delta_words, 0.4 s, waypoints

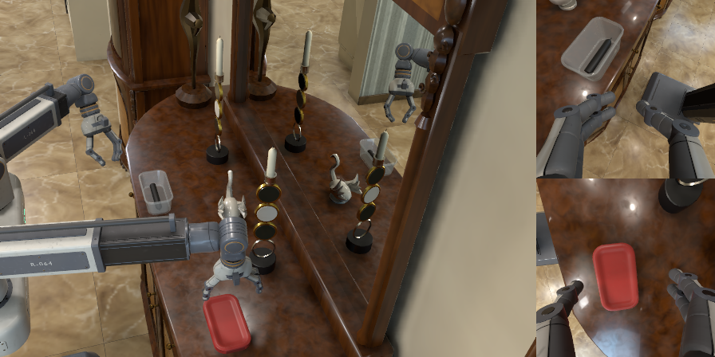R -6 1191 1002, 2 98 18, 96 -6 26, 118, tips 0 -68 146, 12 67 146, -12 67 147. L -427 1196 1525, 37 82 -44, -74 -2 -67, 28, tips 0 23 146, 12 -22 147, -12 -21 146. Camera 1309, 5 63 77, 100 -7 0

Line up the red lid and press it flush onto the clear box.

R left 10 down 29 near 20 tipnear 10 ccw 3 tipleft 1 open 1t500500500i500500500m500501500 L close 1t500500500i500500500m500500500
